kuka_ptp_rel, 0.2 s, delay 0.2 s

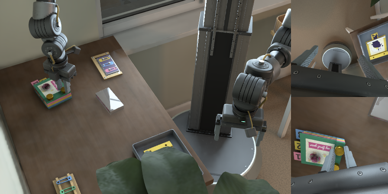R joints 17 68 -65 81 -42 -14 -72, 284 -568 59, 0 0 -100, 30 95 0, 24. L joints 21 -8 -26 83 10 -106 18, 508 65 179, 0 0 -100, 0 -100 0, 110. Torso joints 946. Base. Camera 1330 -50 1181, -68 -13 -72, -19 98 -1

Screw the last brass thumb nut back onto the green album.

R: PTP_REL {A1 -2.78, A2 -0.61, A3 4.65, A4 -0.19, A5 -1.49, A6 -0.91, A7 23.14}
R: GRIP(15.4)
L: PTP_REL {A1 -0.02, A2 0.01, A3 0.08, A4 0.01, A5 -0.01, A6 0.01, A7 -0.06}
